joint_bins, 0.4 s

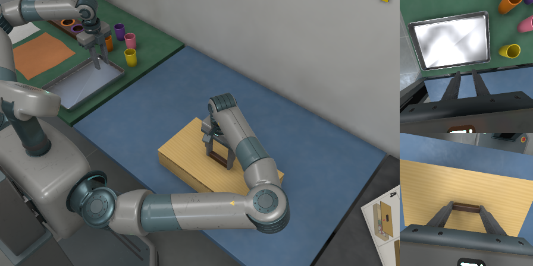R joints 115 58 -101 122 -74 92 -117, 486 -304 99, 0 0 -100, 1 100 0, 80. L joints 126 59 -111 111 110 -93 -40, 524 355 142, 0 0 -100, 100 0 0, 35. Torso joints 524. Base. Camera -131 -754 1153, 48 42 -77, 65 -76 -1

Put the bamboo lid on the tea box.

128 128 123 129 125 124 128 139 128 128 128 128 128 128 128 70 128 128 128 128
